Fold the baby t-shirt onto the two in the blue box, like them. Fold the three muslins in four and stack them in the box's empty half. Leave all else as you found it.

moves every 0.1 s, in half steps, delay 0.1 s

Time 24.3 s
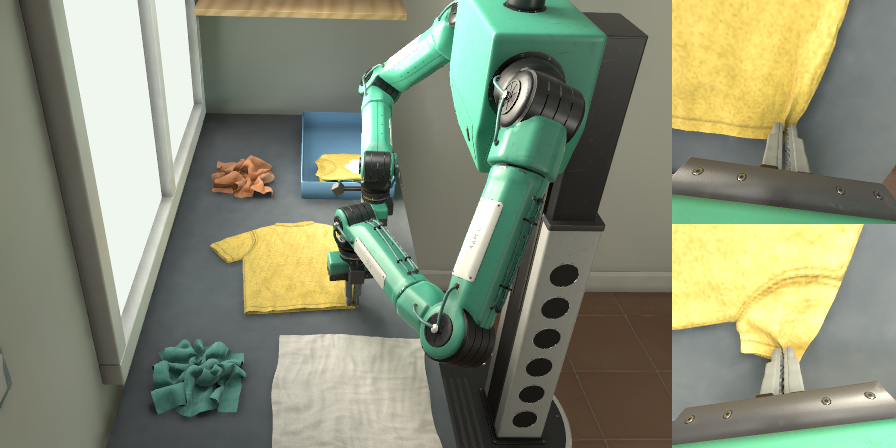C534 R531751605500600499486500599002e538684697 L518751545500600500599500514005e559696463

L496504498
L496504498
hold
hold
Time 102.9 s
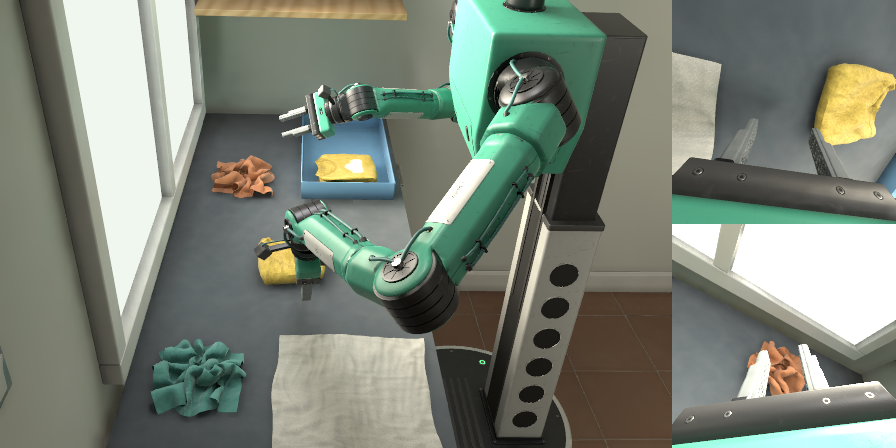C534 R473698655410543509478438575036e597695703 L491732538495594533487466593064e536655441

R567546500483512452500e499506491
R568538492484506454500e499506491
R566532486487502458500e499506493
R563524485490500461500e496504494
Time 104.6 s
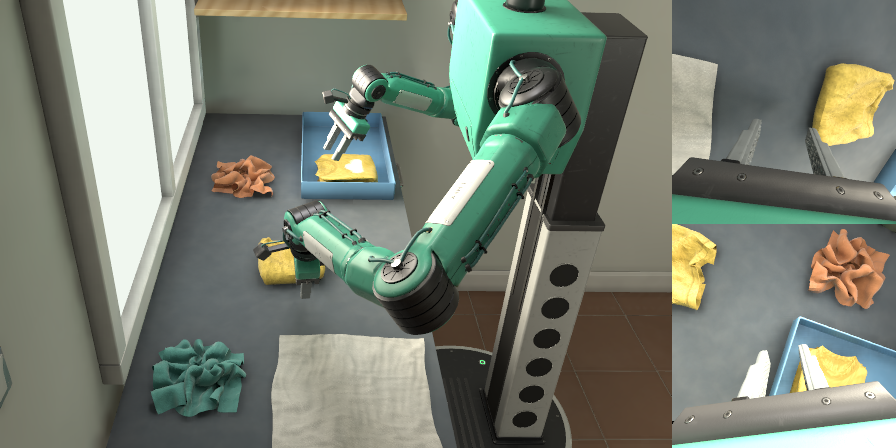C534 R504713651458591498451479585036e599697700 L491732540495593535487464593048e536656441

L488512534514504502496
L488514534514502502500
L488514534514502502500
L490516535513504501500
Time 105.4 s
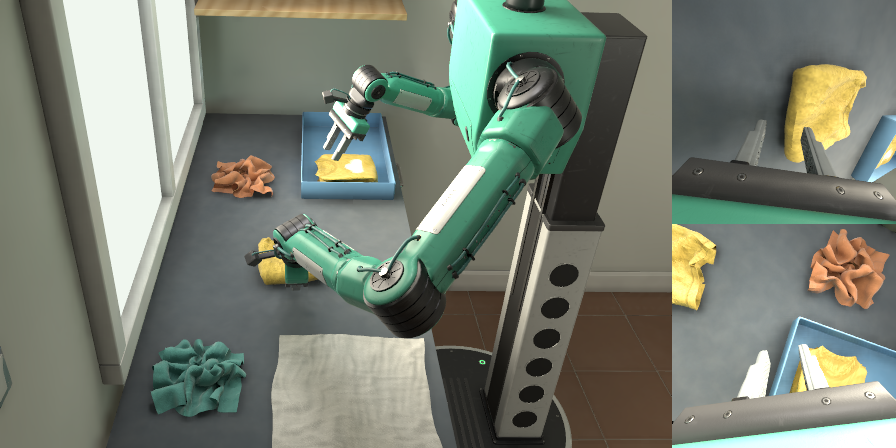C534 R504713651458591498451479585036e599697700 L485739554495585553492447585044e533665448

L498512521
L499512517504500502500
L500510515504500502500e494506510
L502508512
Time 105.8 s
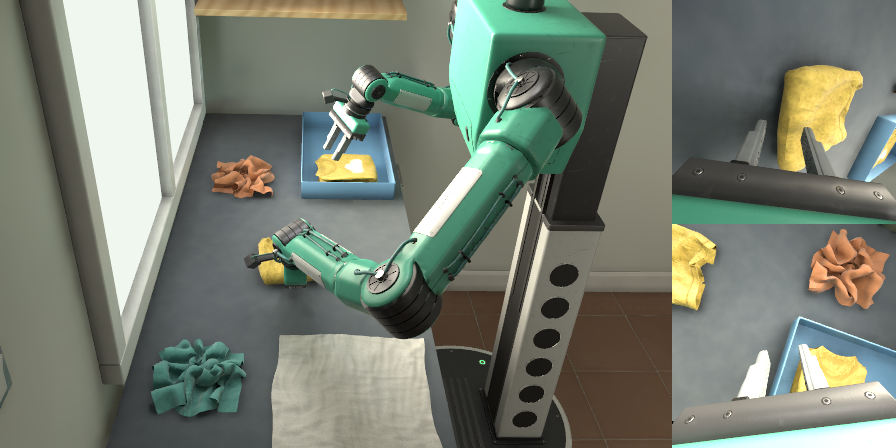C534 R504713651458591498451479585036e599697700 L484742558495583556493444582044e533668452

L501508509502500501500
L502508505
L502504505
hold
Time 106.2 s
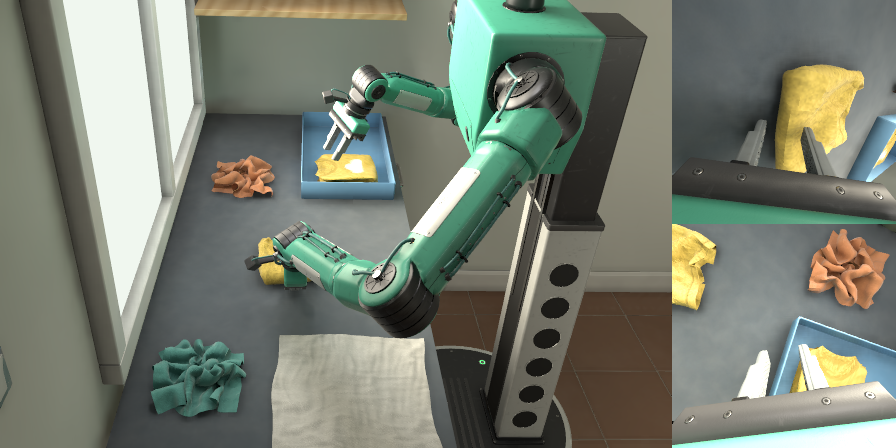C534 R504713651458591498451479585036e599697701 L484744560495582557493443582044e532669453

L502500501
hold
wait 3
L501500503500500500496
L500502504
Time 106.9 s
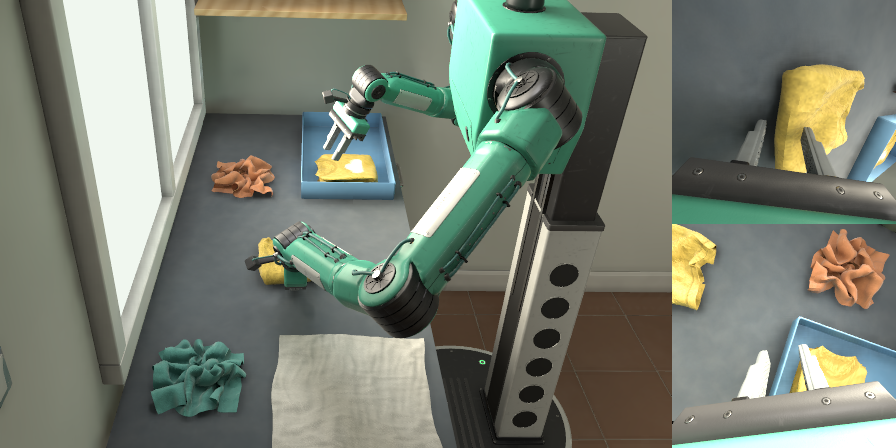C534 R504713651458591498451479585036e599697701 L484745560495582557493443582044e532670454

L502504505500500500495
L502504505
L501504507500500500495
L501504507
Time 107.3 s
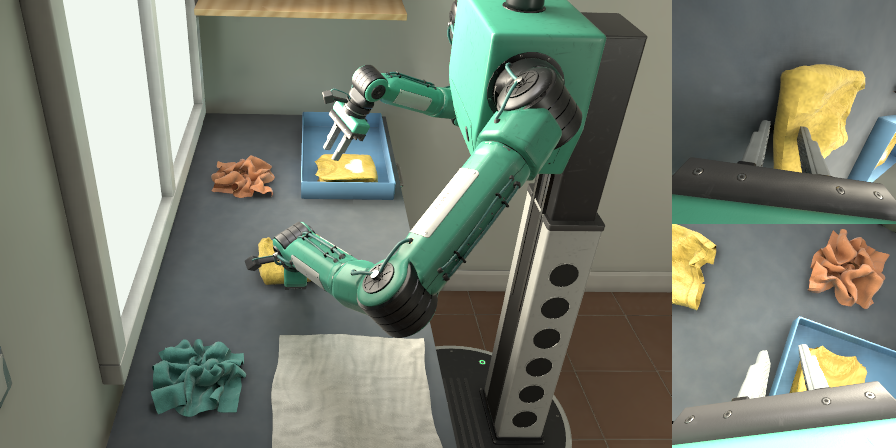C534 R504713651458591498451479585036e599697701 L484746562495582557493443582035e531670455

L501506507500500500495
L501506507
L501504507500500500495
L501504507
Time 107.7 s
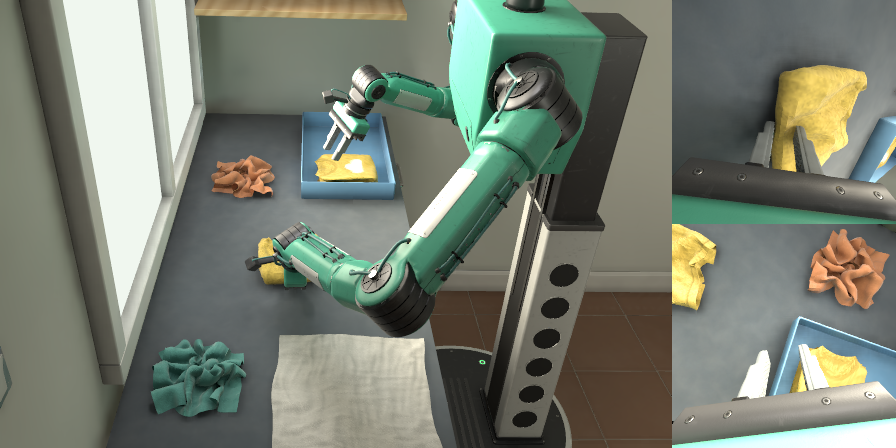C534 R504713651458591498451479585036e599697700 L484747563495582557493443582025e531672456

L501504507500500500495
L502504505
L502504505502500501495
L502502505
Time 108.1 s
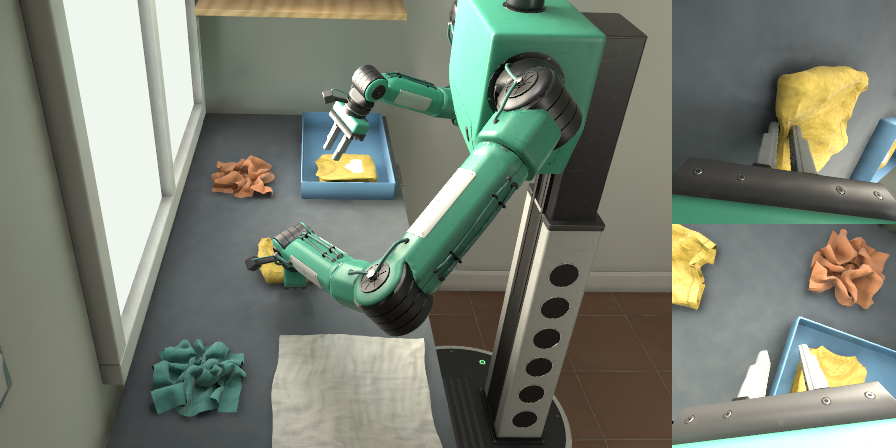C534 R504713651458591498451479585036e599697700 L484748565495582557493443582015e530672458

L500500504500500500497
L500502504
L500502504
L502502505
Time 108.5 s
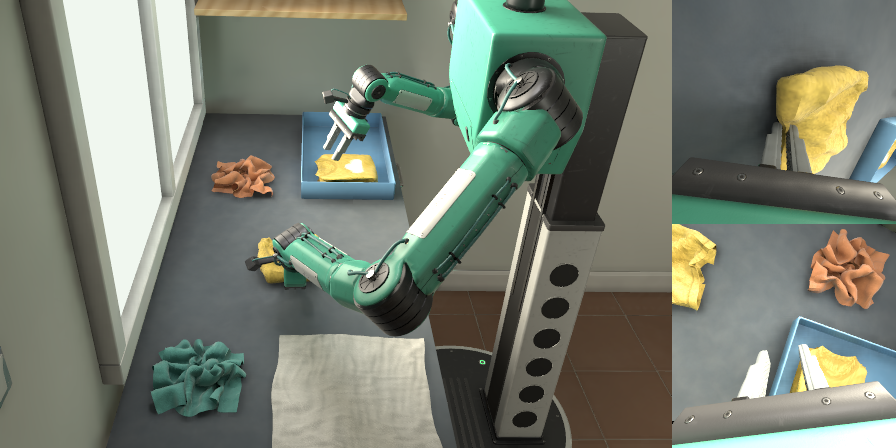C534 R504713651458591498451479585036e599697700 L484749566495582557493443582007e530673458

L502500505
hold
L501500503
hold
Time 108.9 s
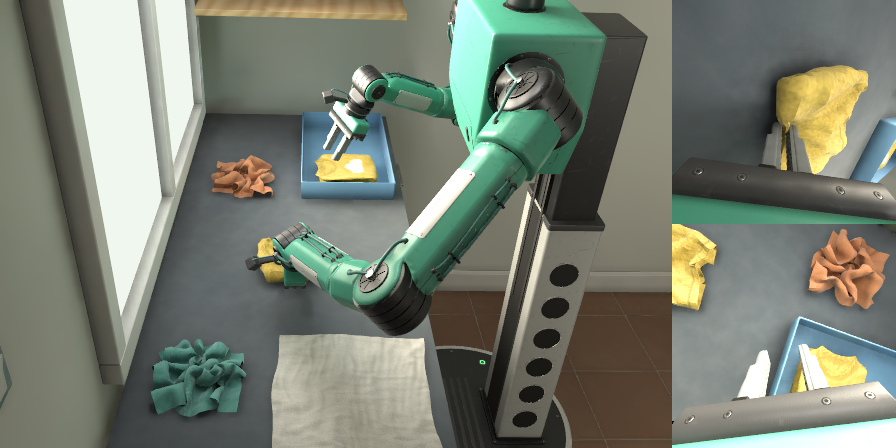C534 R504713651458591498451479585036e599697700 L484749566495582557493443582007e530673459

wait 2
L502492501
L501486503
L500480504497500501500
L500476504
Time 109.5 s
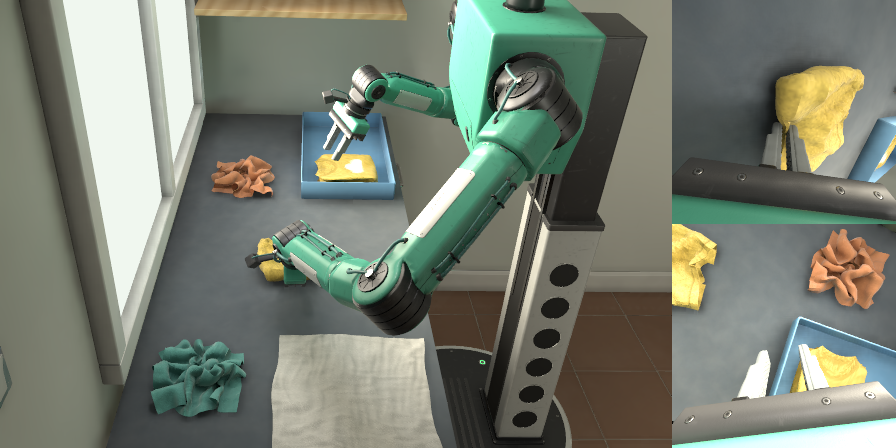C534 R504713651458591498451479585036e599697700 L484747567495582557493443582007e530673459

L501474503496500500500
L501472503496500500500
L500468504496500500500
L502468505496500500500
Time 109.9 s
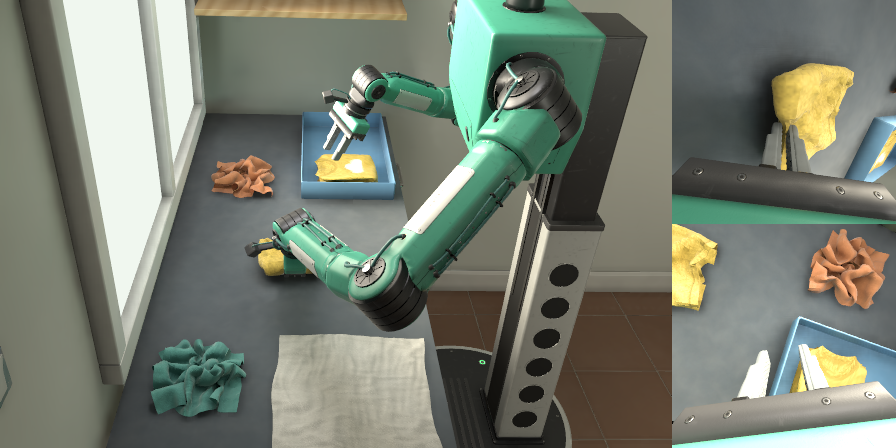C534 R504713651458591498451479585036e599697701 L484741567495584554493445583007e528671458

L501466507494502500500
L501462507492502499500
L499460508491500501500
L501460509491500501500
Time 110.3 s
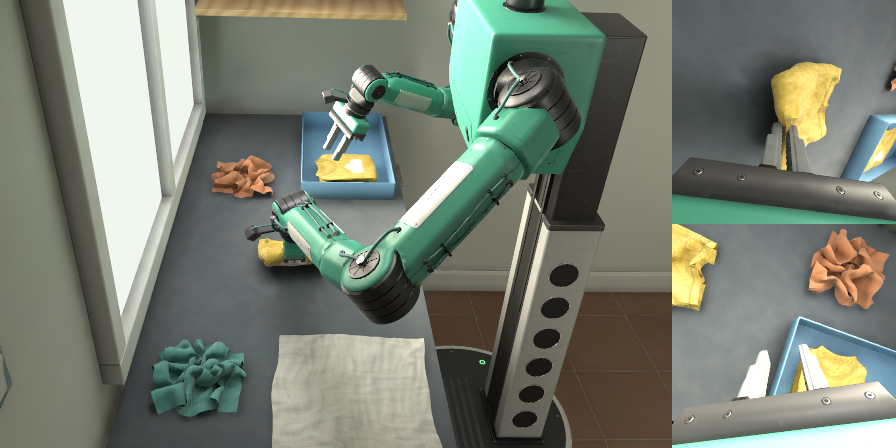C534 R504713651458591498451479585036e599697701 L484734569496587550493450586007e525668459

L500458511489502500500e470474516
L501454513487504501500
L499450519484506502500
L499450523482506501500
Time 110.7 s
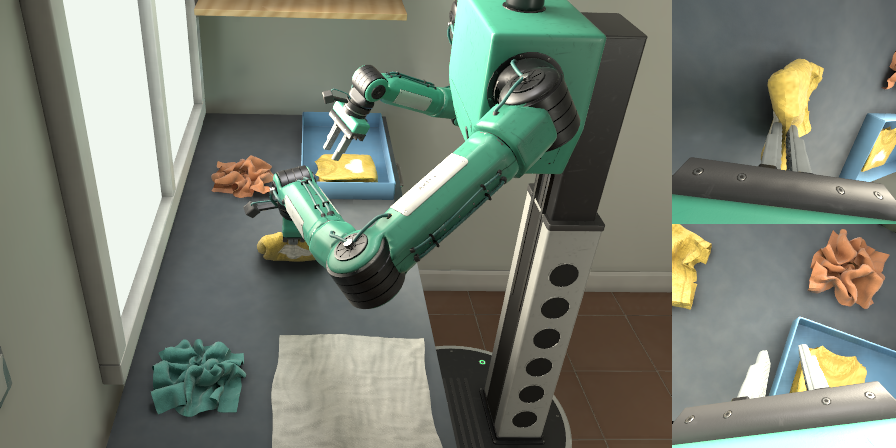C534 R504713651458591498451479585036e599697701 L483725572496591542495458590007e519663462

L497448527480508500500
L496446526478510502500
L495448522478512502500
L497450518480514502500
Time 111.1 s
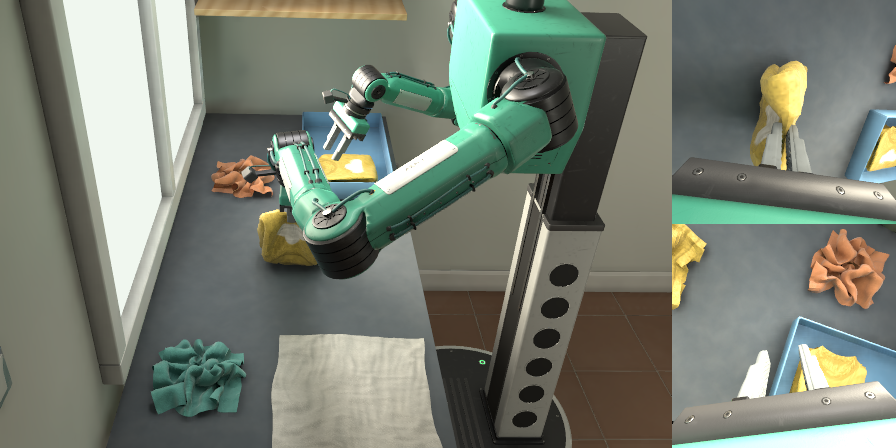C534 R504713651458591498451479585036e599697700 L482714578497596528502472596007e510656472

L497454512482514501500
L496458505484514502500e472460532
L494462500488518502500e477460523
L492464499490520502500
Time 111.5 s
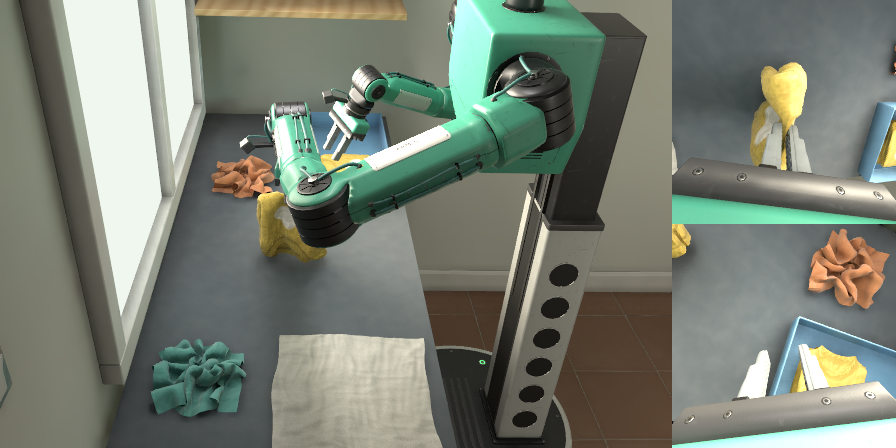C534 R504713651458591498451479585036e599697701 L481704580498599515513485598007e502648480

L489466495490522502500
L487468495490526502500
L488470493491528501500
L488472493491528501500
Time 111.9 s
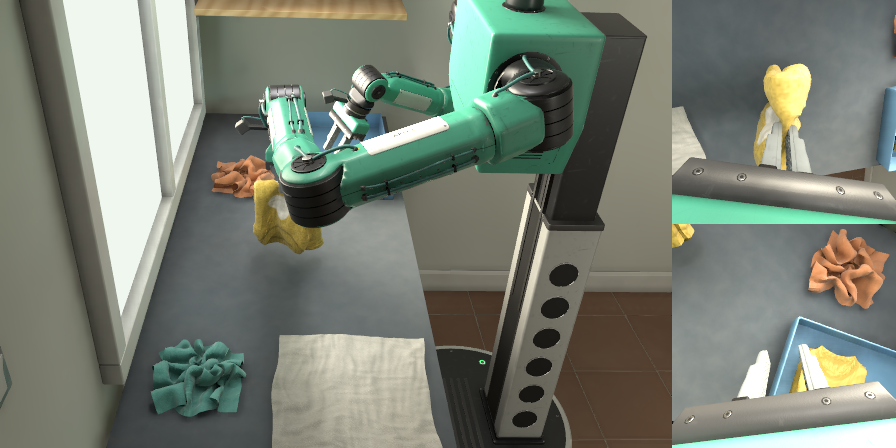C534 R504713651458591498451479585036e599697701 L478697579499600508531492595007e499641484

L485474489493528501500
L486478488493528501500
L486480488496528500500
L486480488496528500500
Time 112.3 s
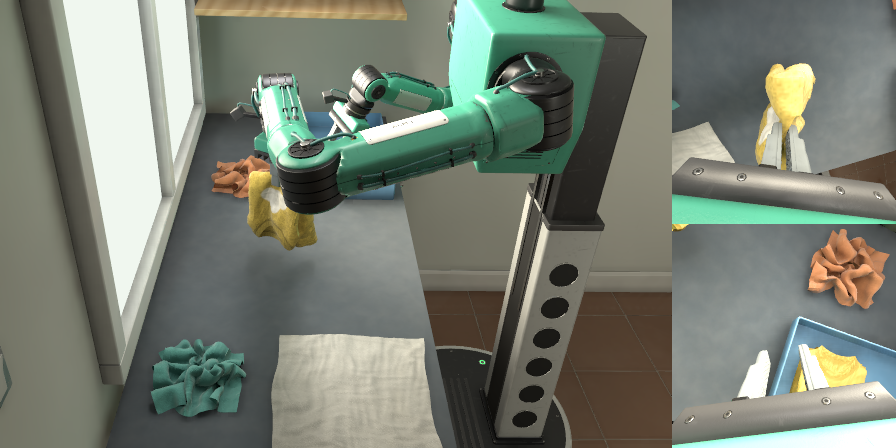C534 R504713651458591498451479585036e599697701 L475693578500600503550498587007e497636486

L486482488496526500500
L488484488497526501500
L490488487497524501500
L493490486498520499500
